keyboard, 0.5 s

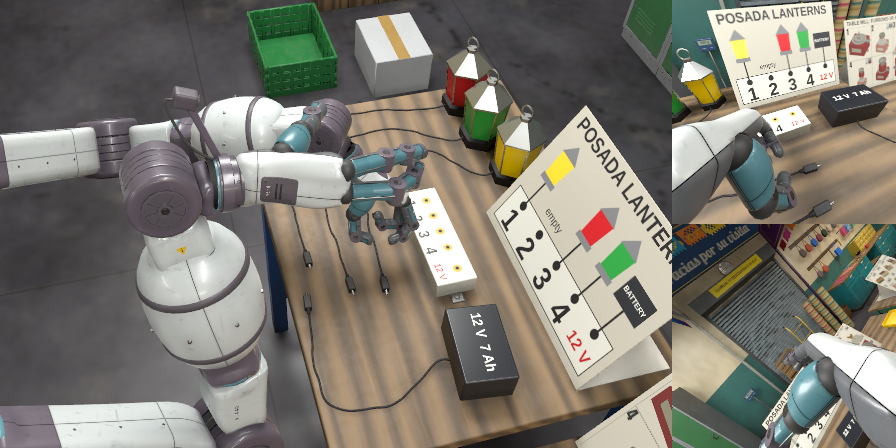R 41 611 656, 58 20 79, 81 -1 -59, 119, tips 21 -14 152, 30 130 154, 6 130 154. L 97 1103 883, -6 90 -44, -98 -14 -17, 14, tips 24 -34 133, 26 -82 135, 9 -54 93. Base. Camera 1164, 1 76 64, 100 -1 0

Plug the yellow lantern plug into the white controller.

L> a4 f30 s39
